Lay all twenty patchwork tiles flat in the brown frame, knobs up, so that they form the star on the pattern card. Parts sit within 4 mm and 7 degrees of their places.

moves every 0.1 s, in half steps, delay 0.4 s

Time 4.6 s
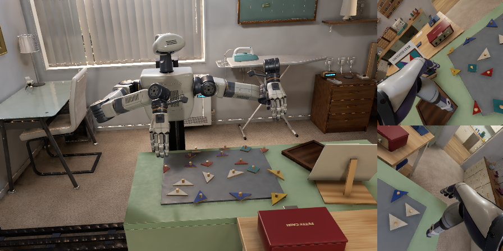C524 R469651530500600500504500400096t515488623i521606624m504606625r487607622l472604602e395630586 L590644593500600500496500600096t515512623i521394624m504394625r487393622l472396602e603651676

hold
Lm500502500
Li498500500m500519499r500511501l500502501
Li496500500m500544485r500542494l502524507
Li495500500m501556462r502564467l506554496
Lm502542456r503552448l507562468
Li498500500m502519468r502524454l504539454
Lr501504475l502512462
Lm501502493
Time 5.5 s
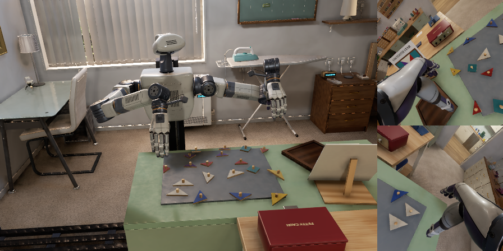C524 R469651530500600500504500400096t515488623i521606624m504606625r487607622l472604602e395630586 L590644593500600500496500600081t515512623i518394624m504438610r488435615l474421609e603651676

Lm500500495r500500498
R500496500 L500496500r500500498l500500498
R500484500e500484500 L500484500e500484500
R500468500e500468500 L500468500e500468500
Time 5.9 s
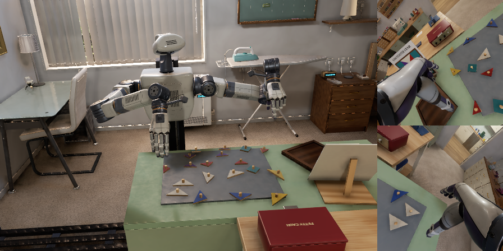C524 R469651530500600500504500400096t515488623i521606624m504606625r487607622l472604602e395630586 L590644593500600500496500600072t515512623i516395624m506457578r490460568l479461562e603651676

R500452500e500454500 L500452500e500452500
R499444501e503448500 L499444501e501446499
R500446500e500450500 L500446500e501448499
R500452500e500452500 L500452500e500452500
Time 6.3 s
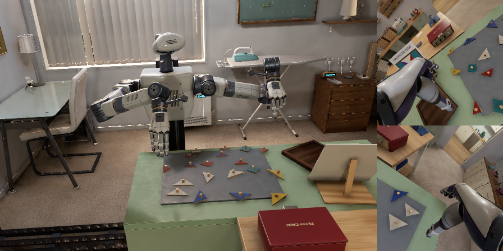C524 R469647530500600500504500400096t515488623i521606624m504606625r487607622l472604602e395627586 L590640593500600500496500600072t515512623i516395624m506456574r490460566l478461560e603647676

R500456500e500454500 L500456500e500454500
R500456500e500456500 L500456500e500456500
R500458500e500458500 L500458500e500460500
R500458500e500458500 L500458500e500460500
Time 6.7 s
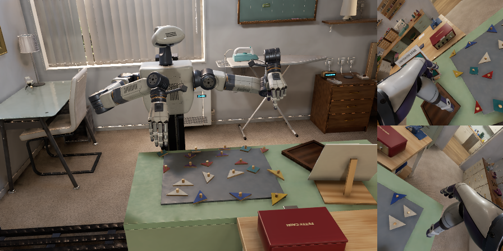C524 R469637530500600500504500400096t515488623i521606624m504606625r487607622l472604602e395617586 L590630593500600500496500600072t515512623i516395624m506456574r490460566l478461560e603637675

R500460500e500460500 L500460500e500460500
R500468500e500464500 L500468500e499466501
R500482500e497476500 L500482500e497480503
hold
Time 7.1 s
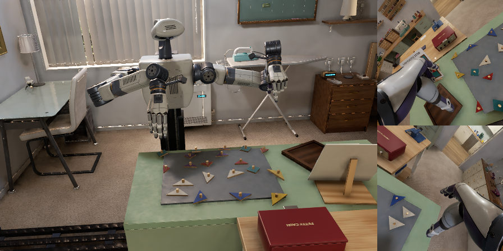C524 R469629530500600500504500400096t515488623i521606624m504606625r487607622l472604602e395610586 L590622593500600500496500600072t515512623i516395624m506456574r490460566l478461560e603630675

hold
hold
hold
hold
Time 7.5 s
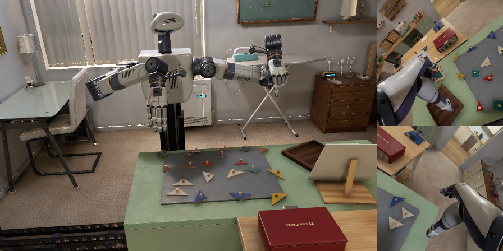C524 R469624531500600500504500400096t515488623i521606624m504606625r487607622l472604602e395603586 L590617593500600500496500600072t515512623i516395624m506456574r490460566l478461560e603624676

R483500511 Lt500492501i499507501
R461502523500502500500 Lt500488501i499511501
R437508535500504500500 Lt500486501i500513501
R420514543500506500500 Lt500487500i500513500
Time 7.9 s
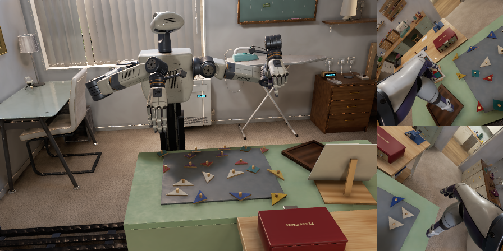C524 R469624530500600500504500400096t515488623i521606624m504606625r487607622l472604602e395603586 L590617593500600500496500600072t515512623i516395624m506456574r490460566l478461560e603624676

R408524551500508500500 Lt500487500i500513500
R404534555501512499500 Lt500487500i500513500
R402542557503512500500e408536543 Lt500487500i500513500
R401546555501514501500 Lt500489500i500512500
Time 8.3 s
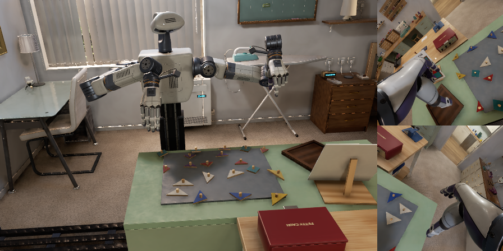C524 R460625535500600500502500400096t515488623i521606624m504606625r487607622l472604602e387604587 L590617593500600500496500600053t515499624i515407625m506456574r490460566l478461560e603624676

R402546554501516501500 Lt500491500i500512500
R402546554501516501500 Lt500492500i500505500
R402542557501516501500 Lt500496500i500505500
R398540558501518501500 Lt500497500
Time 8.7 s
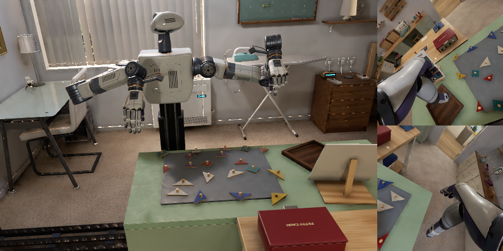C524 R441632546500600500494500400096t515488623i521606624m504606625r487607622l472604602e369610594 L590617593500600500496500600029t515484624i515424625m506456574r490460566l478461560e603624676

R398530558501520499500 Lt500500499i500501500
R398522558501520499500 Lt500492498i501508498m500500499r500499499l501500499
R396510559501518501500 Lt500498500i500501500m500500501r500499500l501500500
R394504559501520501500 Lt501493499i501507498m500500499r500500499l500500499
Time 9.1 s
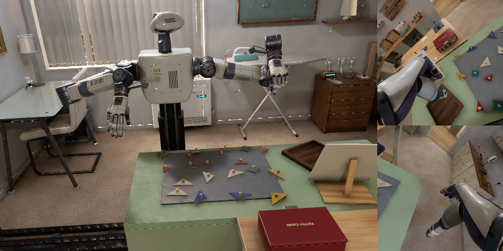C524 R418642559500600499481499402096t515488623i521606624m504606625r487607622l472604602e347616611 L590617593500600500496500600016t515475624i515432625m506456574r490460566l478461560e603624676

R396502559501520501500 Lt501487497i502513496m500500497r500500497l500500497
R395502561500520500500 Lt500498500i500502500m500500499r500501500l500500499
R396504559500518500500 Lt499505501i498493502m500500501r500500501l500500501
R394508559501518501500 Li498489503
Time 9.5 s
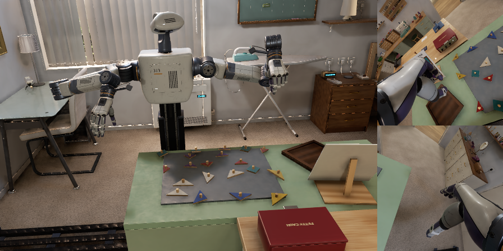C524 R400645569500600500470500405096t515488623i521606624m504606625r487607622l472604602e335615626 L590617593500600500496500600010t515471624i516436625m506457574r490460566l479461560e603624676

R394512559501518501500
R396518559500518500500 Lt500502501
R398522558500516500500
R398528558500514500500e523460627
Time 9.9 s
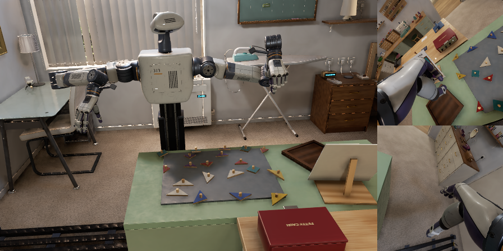C524 R376646582500600500456500410096t515488623i521606624m504606625r487607622l472604602e323607658 L590617593500600500496500600009t515470624i515436625m506456574r490460565l478461559e603624676

R401536555500512500500
R407544552500512500500
R421552544500510500500
R441554534500508500500
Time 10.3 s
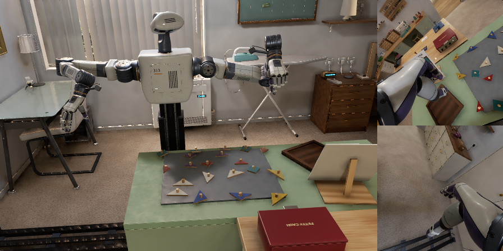C524 R355650594500600500446500416096t515488623i521606624m504606625r487607622l472604602e324597686 L590617593500600500496500600012t515473625i515434625m506456574r490460566l478461560e603624676

R463552522500506500500
R480542511
R491526503
hold
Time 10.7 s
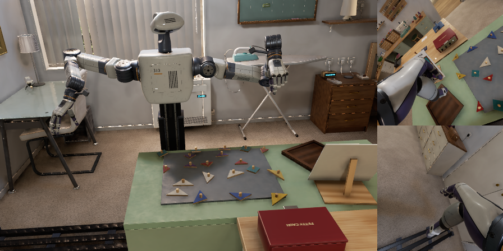C524 R340659603500600500441500420096t515488623i521606624m504606625r487607622l472604602e329593700 L590617593500600500496500600012t515472625i515434625m506456574r490460566l478461560e603624676

hold
hold
hold
B500501499
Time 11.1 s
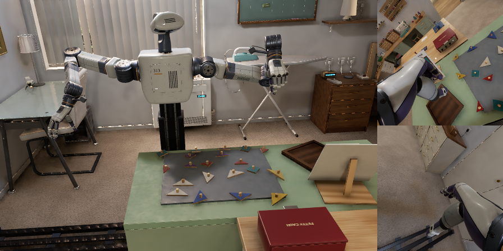C524 R336666605500600500439500421096t515488623i521606624m504606625r487607622l472604602e330592701 L590617593500600500496500600012t515472625i515434625m506456574r490460566l478461560e603624676

B500510492
B500524481
B500536472
B499537471
B498526479
hold
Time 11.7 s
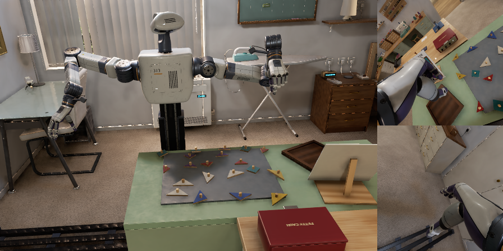C524 R336667606501600500438500422096t515488623i521606624m504606625r487607622l472604602e334592704 L590616591500600500498500600012t515472625i515434625m506456574r490460566l478461560e607624673

hold
R483510500
hold
hold
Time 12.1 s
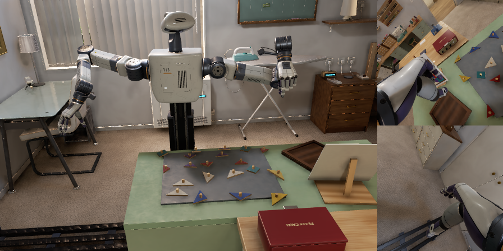C524 R347665616499600500433499426096t515488623i521606624m504606625r487607622l472604602e346592713 L599618583499600500504500600012t515472625i515434625m506456574r490460566l478461560e617624665

hold
hold
hold
hold
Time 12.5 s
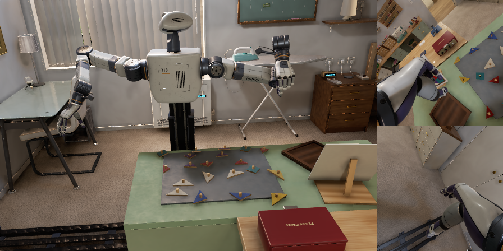C524 R343667616501600500433500426096t515488623i521606624m504606625r487607622l472604602e345592713 L595616583500600500504500600012t515472625i515434625m506456574r490460566l478461560e616624665

hold
L484506504500504500500
L462512509500510500500
L436526514500516497500
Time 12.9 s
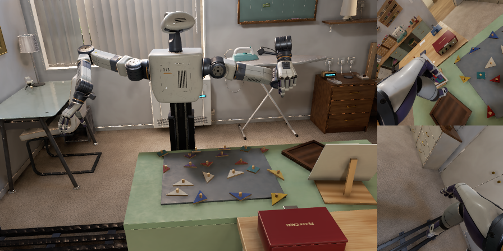C524 R344666616500600500433500426096t515488623i521606624m504606625r487607622l472604602e345592713 L596617584500600500504500600012t515472625i515434625m506456574r490460566l478461560e616624665

L423540518500518497500
L420562518500520497500
L423578518501524499500
L426592518501526499500
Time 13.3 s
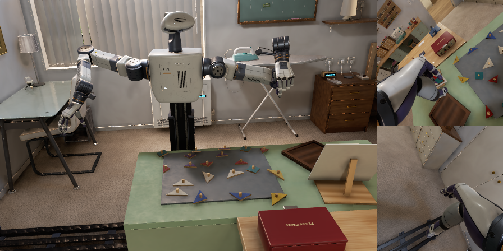C524 R344666616500600500433500426096t515488623i521606624m504606625r487607622l472604602e346592713 L591618585500600500509500600012t515472625i515434625m506456574r490460566l478461560e616625665

L430594516501528499500e484550524
L432600515500532497500
L434598515502534496500
L436598514503534497500
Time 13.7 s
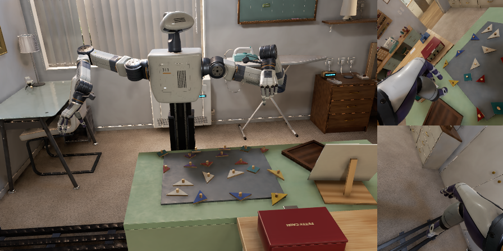C524 R344666616500600500433500426096t515488623i521606624m504606625r487607622l472604602e345592713 L575631588503600500524499597012t515472625i515434625m506456574r490460566l478461560e613635667

L436600514503536497500
L436600514501538499500
L434598515502538496500
L432596515502540496500
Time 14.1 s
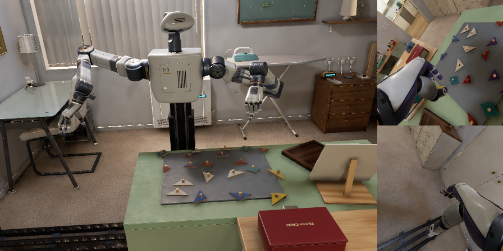C524 R344666616500600500433500426096t515488623i521606624m504606625r487607622l472604602e345592713 L563649591505600500542498591012t515472625i515434625m506456574r490460566l478461560e611641671

L427594516502540496500
L422586516503540497500e484530466
L415576517504540496500e470550454
L400556520504540496500e454568442
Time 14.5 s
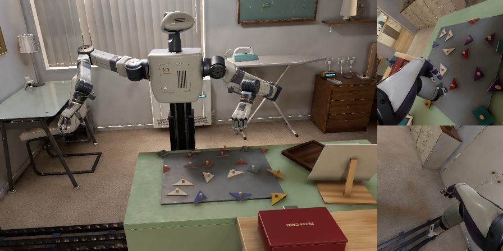C524 R344666616500600500433500426096t515488623i521606624m504606625r487607622l472604602e345592713 L551669594507600501563495577012t515472625i515434625m506456574r490460566l478461560e609645674

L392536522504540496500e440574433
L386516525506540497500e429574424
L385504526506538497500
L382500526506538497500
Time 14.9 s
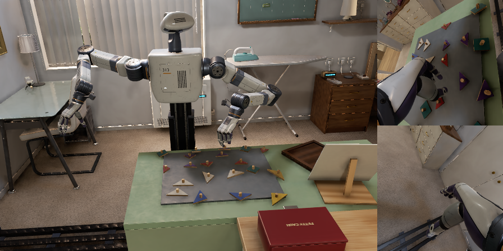C524 R344666616500600500433500426096t515488623i521606624m504606625r487607622l472604602e345592713 L535686597511599501582491556012t515472625i515434625m506456574r490460566l478461560e606651667

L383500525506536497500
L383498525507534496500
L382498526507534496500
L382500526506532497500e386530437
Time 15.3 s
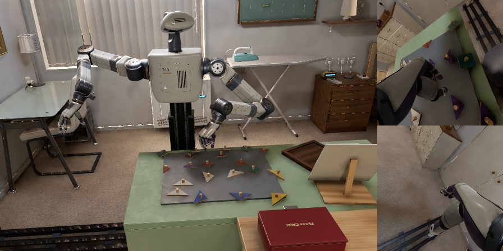C524 R344666616500600500433500426096t515488623i521606624m504606625r487607622l472604602e345592713 L510691603514599501595486528012t515472625i515434625m506456574r490460566l478461560e587668648

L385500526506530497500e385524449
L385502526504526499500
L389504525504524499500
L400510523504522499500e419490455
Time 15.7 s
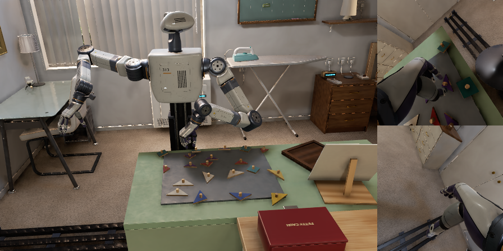C524 R344666616500600500433500426096t515488623i521606624m504606625r487607622l472604602e345592713 L489691607517599501598483506012t515472625i515434625m506456574r490460566l478461560e571674635

L419514519504520499500e445474447
L440522512503516500500e469470455
L462524509503512500500e481484477
L483518502
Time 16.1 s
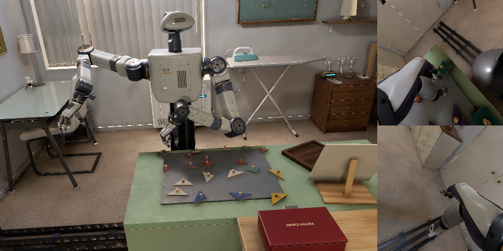C524 R344666616500600500433500426096t515488623i521606624m504606625r487607622l472604602e345592713 L463692613520598501597481485012t515472625i515434625m506456574r490460566l478461560e544677623

hold
L500500500
hold
hold
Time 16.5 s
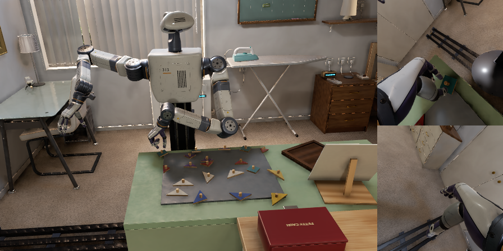C524 R344666616500600500433500426096t515488623i521606624m504606625r487607622l472604602e345592713 L452696615521598501594480474012t515472625i515434625m506456574r490460566l478461560e539673617

L503508500
L506516500t500498500
L506522500499500501500t500496499i500502499m500500499r500500499l501500499
L506520500t500494500i500504500m500500501r500500501l501500500
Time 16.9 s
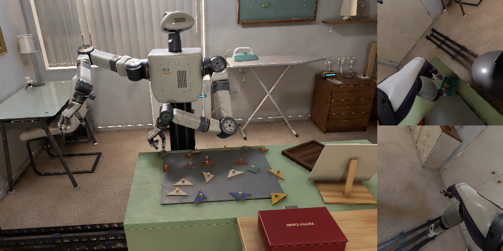C524 R344666616500600500433500426096t515488623i521606624m504606625r487607622l472604602e345592713 L452696615521598501595480474012t515472625i515434625m506456574r490460566l478461560e539673617

L503516500t500495500
L503510500m500500501r500500501
L500506500t500496500i500504500
Lt500496500i500504500
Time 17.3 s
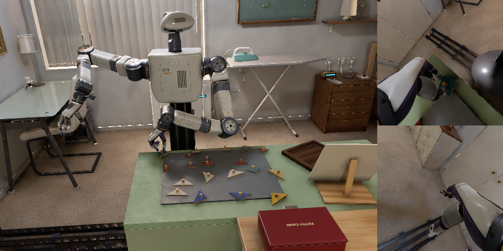C524 R344666616500600500433500426096t515488623i521606624m504606625r487607622l472604602e345592713 L453700615520598500595481474008t515469624i515436625m506456574r490460565l479461559e541674619

Lt500495500i501504500
L500500500t500499500i500501500
Lt500497499i500503499m500500498r500500498l500500499
Lm500500497l500500498
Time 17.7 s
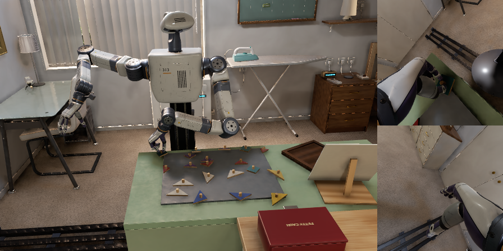C524 R344666616500600500433500426096t515488623i521606624m504606625r487607622l472604602e345592713 L453701615520598500595481474002t515465625i515440625m506456575r490460566l479461560e542675619

Lt501495499i501504499r500500497
L500490500m500500498r500499498l500500498
L500470500m500500498
L510452488t500496499
L531446468500498500500
L553452445500496500500
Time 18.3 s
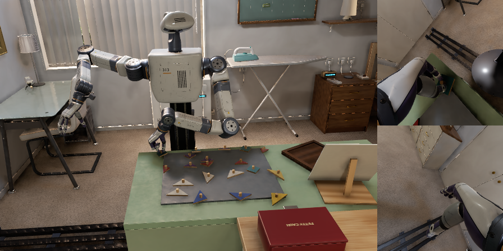C524 R344666616500600500433500426096t515488623i521606624m504606625r487607622l472604602e345592713 L453701615520598500595481474001t515464625i516440626m506456572r490460564l479461558e541675619

L570464428499492501500
L584480420499488501500
L589490419499484501500
L591496422499482501500
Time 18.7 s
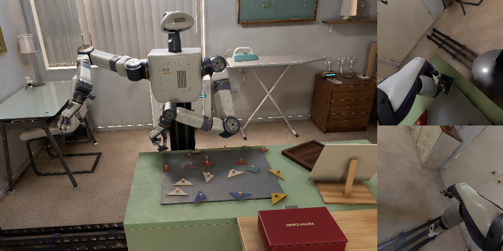C524 R344666616500600500433500426096t515488623i521606624m504606625r487607622l472604602e345592713 L458691610520598500595481476000t515464625i516440626m507456570r490459563l479461557e545671615

L591498425496480501500
L594500428494476503500
L598502429494474503500
L601502435494472503500
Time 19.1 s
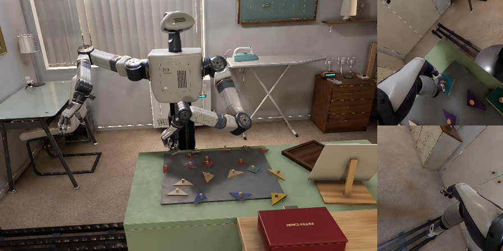C524 R344666616500600500433500426096t515488623i521606624m504606625r487607622l472604602e345592713 L473688596518598501597482484000t515464625i516440626m507456570r490459563l479461557e556667615

L602500439496470504500
L605500442496468504500
L606500444494466503500e557484543
L610500448494464503500
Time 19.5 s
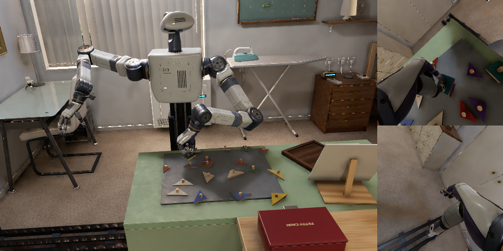C524 R344666616500600500433500426096t515488623i521606624m504606625r487607622l472604602e345592713 L495688580516599501599484504000t515464625i516440626m507456570r490459563l479461557e575662621

L610500454496464504500
L613500459496462504500
L614500464496462504500
L616500468496462504500
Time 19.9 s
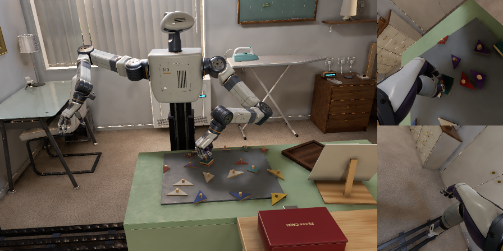C524 R344666616500600500433500426096t515488623i521606624m504606625r487607622l472604602e346592713 L517688568513599501595487527000t515464625i516440626m507456570r490459563l479461557e587658629

L617500472496462504500
L618500477496462504500
L618500482497464503500
L619500486497464503500
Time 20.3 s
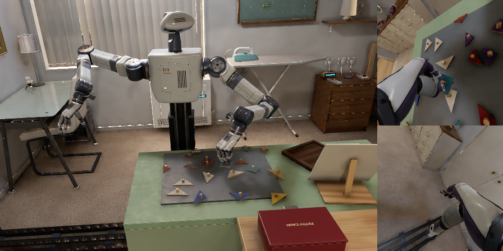C524 R344666616500600500433500426096t515488623i521606624m504606625r487607622l472604602e346592713 L536688562510600501587491548000t515464625i516440626m507456570r490459563l479461557e595654637

L619500492498464504500
L620500496498466504500
L620500502498466504500
L620500505499468501500
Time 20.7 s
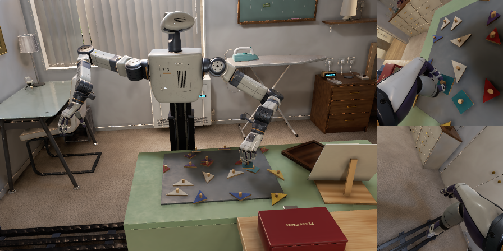C524 R344666616500600500433500426096t515488623i521606624m504606625r487607622l472604602e346592713 L563688557506600501569495572000t515464625i516440626m507456570r490459563l479461557e605646649

L619500509499470501500
L620500513500472503500
L618502518500474503500
L617500522500478503500
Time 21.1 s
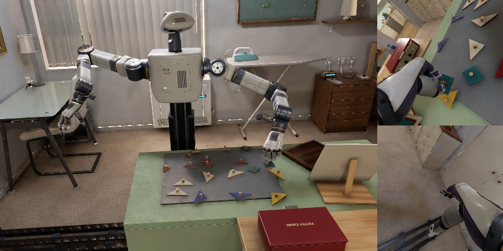C524 R344666616500600500433500426096t515488623i521606624m504606625r487607622l472604602e346592713 L584688557503600501553498585000t515464625i516440626m507456570r490459563l479461557e609641655

L615500526499480501500
L615502529500484500500
L614504530500486500500
L602508530501490501500
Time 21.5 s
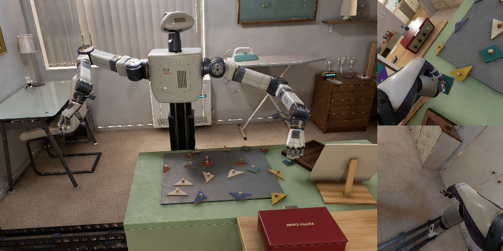C524 R344666616500600500433500426096t515488623i521606624m504606625r487607622l472604602e346592713 L608688560501600501536499593000t515464625i516440626m507456570r490459563l479461557e613635661

L586516527500494500500t501496499i500504499r500500499
L557526520
L528536509501498499500
L506532503
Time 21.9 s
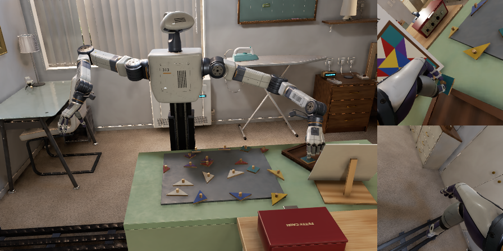C524 R344666616500600500433500426096t515488623i521606624m504606625r487607622l472604602e346592713 L632688566499600501525500597000t515464625i516440626m507456570r490459563l479461557e614633664

L499518499
L500504500
hold
hold
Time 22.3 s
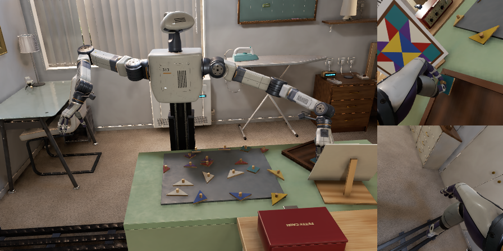C524 R344666616500600500433500426096t515488623i521606624m504606625r487607622l472604602e345592713 L641695569499600501523499597000t516464625i516440626m507456570r490459562l479461557e612637662

hold
L497504497497504500500
L494510497497508500500
L496514498
L499514499
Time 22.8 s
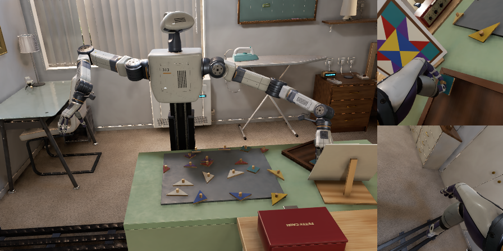C524 R344666616500600500433500426096t515488623i521606624m504606625r487607622l472604602e345592713 L641695569499600501523499597000t516464625i516440626m507456570r490459562l479461557e612637662

L499510496
L499506493
L499504493
L500504497
